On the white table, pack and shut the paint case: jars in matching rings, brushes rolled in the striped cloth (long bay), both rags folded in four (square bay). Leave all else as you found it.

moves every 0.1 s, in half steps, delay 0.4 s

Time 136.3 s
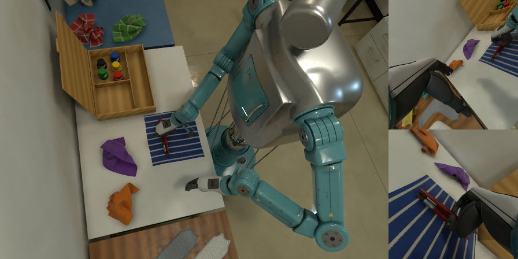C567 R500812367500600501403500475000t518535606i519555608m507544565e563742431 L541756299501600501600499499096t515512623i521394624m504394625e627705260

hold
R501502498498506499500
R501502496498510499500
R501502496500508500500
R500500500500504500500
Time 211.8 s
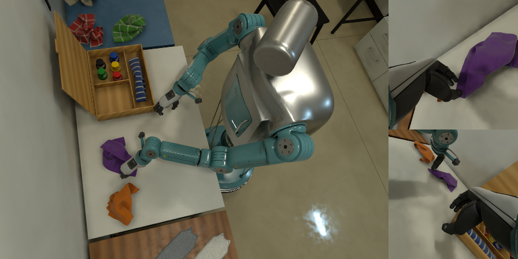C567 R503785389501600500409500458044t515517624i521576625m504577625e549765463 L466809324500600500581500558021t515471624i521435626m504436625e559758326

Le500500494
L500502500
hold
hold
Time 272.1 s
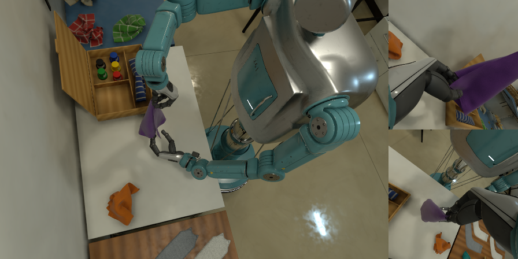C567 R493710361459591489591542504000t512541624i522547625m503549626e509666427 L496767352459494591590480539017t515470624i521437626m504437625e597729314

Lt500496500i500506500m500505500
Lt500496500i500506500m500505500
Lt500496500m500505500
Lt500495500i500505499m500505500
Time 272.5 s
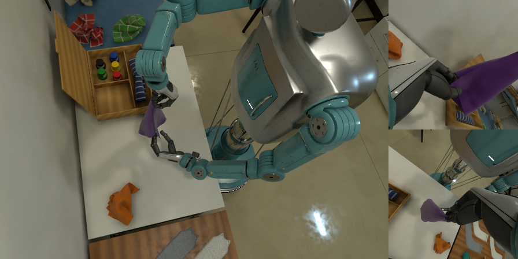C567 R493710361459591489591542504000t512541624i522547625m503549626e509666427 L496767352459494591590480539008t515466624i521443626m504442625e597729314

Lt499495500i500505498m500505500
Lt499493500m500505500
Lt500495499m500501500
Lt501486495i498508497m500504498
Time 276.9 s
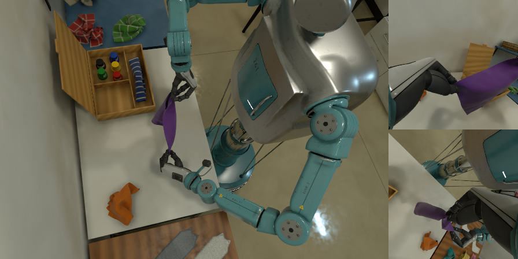C567 R510720373455581462588548497000t512541624i522547625m503549625e513680457 L507748327486556581599505513000t513461626i519450625m505452625e595693261

R520526503489496502500 L515464484474512501500
R520526503490498503500 L516464487474512501500e472408494
R521524502490498503500 L514462486474512501500e477412500
R522524500489498502500 L514464486474512501500e480412503
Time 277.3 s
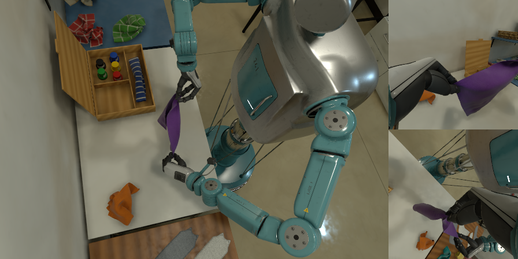C567 R514725374454577455587549495000t512541624i522547625m503549625e516684463 L510740323492572569600508503000t513461625i519450625m505452625e589673255

R517520500491498501500e511510517 L512470490478510502500e482426508
R511514500495498502500 L509478493483508500500e488448508
R506508500 L503488497e494470504
hold
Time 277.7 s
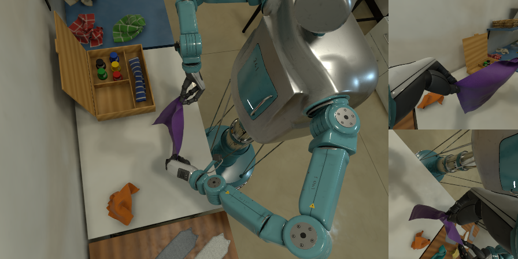C567 R519730374454572449586550492000t512541624i522547625m503549625e520689467 L514733319496583555599509494000t513461625i519450625m505452625e584654254

R500500500 L500500500
hold
hold
hold
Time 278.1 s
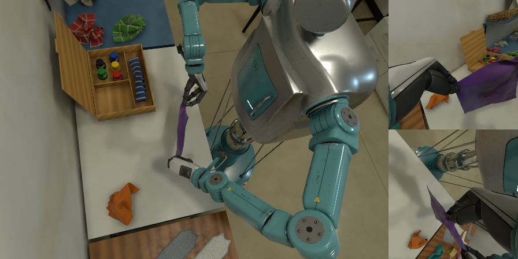C567 R520731374454571447586550492000t512541624i522547625m503549625e520689468 L515731318497586551599509491000t513461625i519450625m505452625e582647255

hold
hold
hold
hold
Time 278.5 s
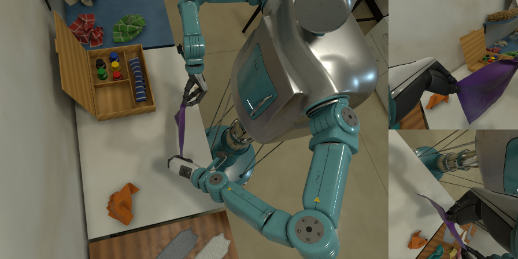C567 R520731374454571447586550492000t512541624i522547625m503549625e520689468 L515731318497586551599509491000t513461625i519450625m505452625e582647255

hold
hold
hold
hold
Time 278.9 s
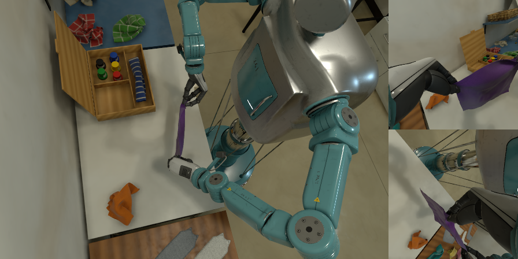C567 R520731374454571447586550492000t512541624i522547625m503549625e520689468 L515731318497586551599509491000t513461625i519450625m505452625e582647255

hold
hold
hold
hold
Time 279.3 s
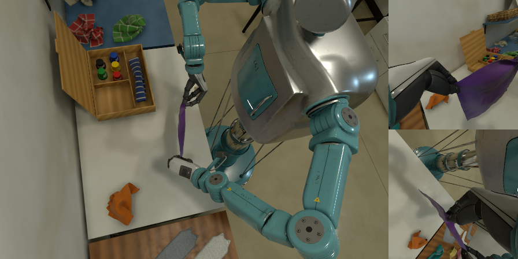C567 R520731374454571447586550492000t512541624i522547625m503549625e520689468 L515731318497586551599509491000t513461625i519450625m505452625e582647255

hold
hold
hold
hold
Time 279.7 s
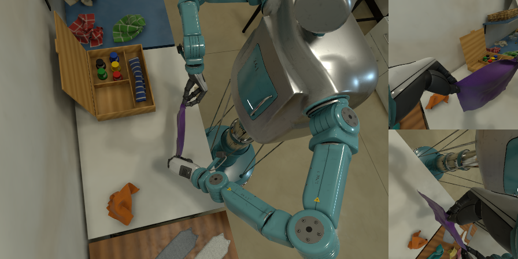C567 R520731374454571447586550492000t512541624i522547625m503549625e520689468 L515731318497586551599509491000t513461625i519450625m505452625e582647255

hold
hold
hold
hold
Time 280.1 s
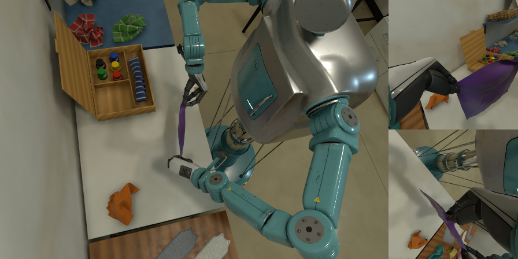C567 R520731374454571447586550492000t512541624i522547625m503549625e520689468 L515731318497586551599509491000t513461625i519450625m505452625e582647255

hold
hold
hold
hold
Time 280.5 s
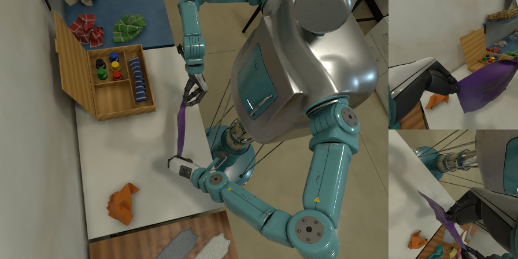C567 R520731374454571447586550492000t512541624i522547625m503549625e520689468 L515731318497586551599509491000t513461625i519450625m505452625e582647255

hold
hold
hold
hold
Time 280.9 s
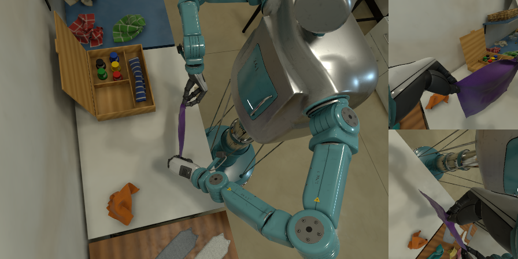C567 R520731374454571447586550492000t512541624i522547625m503549625e520689468 L515731318497586551599509491000t513461625i519450625m505452625e582647255

hold
hold
hold
hold
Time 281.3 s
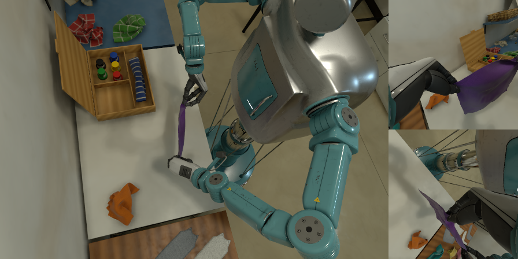C567 R520731374454571447586550492000t512541624i522547625m503549625e520689468 L515731318497586551599509491000t513461625i519450625m505452625e582647255

hold
hold
hold
hold
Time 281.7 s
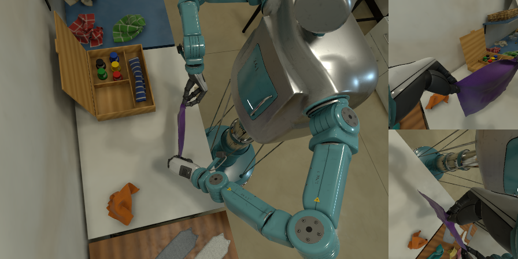C567 R520731374454571447586550492000t512541624i522547625m503549625e520689468 L515731318497586551599509491000t513461625i519450625m505452625e582647255

hold
hold
R500508500e502510501 L500508500e503512497
R500522500e502526501 L500522500e508534495
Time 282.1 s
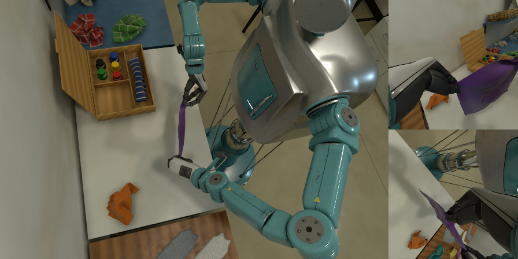C567 R520731374454571447586550492000t512541624i522547625m503549625e520689468 L515731318497586551599509491000t513461625i519450625m505452625e582647255

R500540500e500540500 L500540500e512556492
R498552499498500499500e499550502 L498552499e512568492
R500552500e499552502 L498552499e509568493
R500548500e498550499 L501548498e509562493
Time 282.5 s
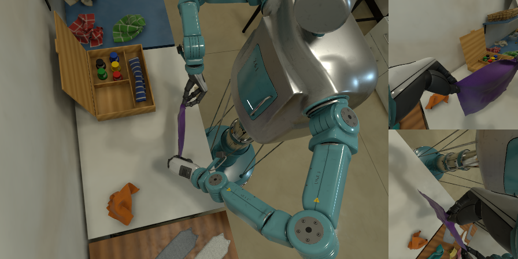C567 R520733374454571447586550492000t512541624i522547625m503549625e521691468 L515733319497586551599509491000t513461625i519450625m505452625e583650255

R500544500e496548499 L500544500e511560494
R500540500e494546498 L500540500e512560492
R500528500e493540497 L500528500e514552491
L502512501499500502500e518534492
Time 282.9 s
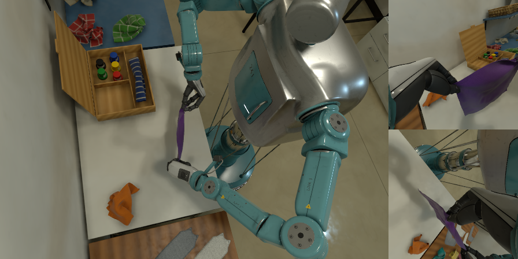C567 R520744374454571447586550492000t512541624i522547625m503549625e520702469 L514744318497586551599509491000t513461625i519450625m505452625e585664253

Le510516497
hold
hold
R500502500
